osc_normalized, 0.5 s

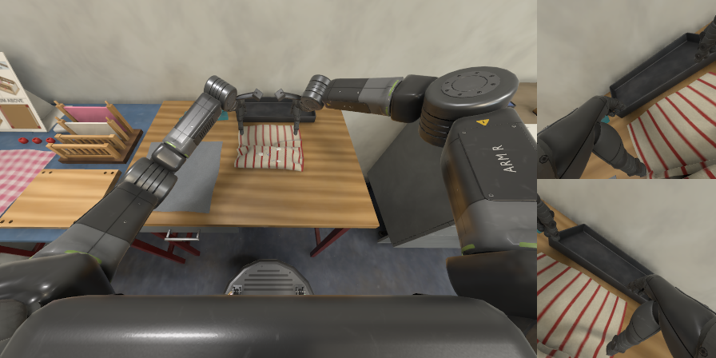R 676 -106 874, 3 8 -100, 100 0 3, 96, tips 15 -12 123, 21 105 124, 4 106 125, -13 106 122, -28 104 103. L 676 104 874, 3 -8 -100, -100 0 -3, 96, tips 15 12 123, 21 -106 124, 4 -106 125, -13 -107 122, -28 -105 102. Base. Head 0 54. Camera 91 0 1358, 54 0 -84, 0 -100 0

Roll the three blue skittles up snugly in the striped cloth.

[0.043, -0.003, -0.040, 0.000, 0.000, 0.000, -0.51, 0.001, 0.102, 0.006, 0.001, -0.099, 0.003, 0.001, -0.092, -0.002, 0.001, -0.095, 0.001, 0.001, -0.063, 0.031, 0.022, -0.002, -0.040, 0.000, 0.000, 0.000, -0.44, 0.001, -0.113, 0.009, 0.000, 0.105, 0.009, 0.000, 0.088, 0.005, 0.000, 0.092, -0.002, 0.008, 0.069, 0.037, 0.000, 0.000, 0.000, 0.000, 0.000]
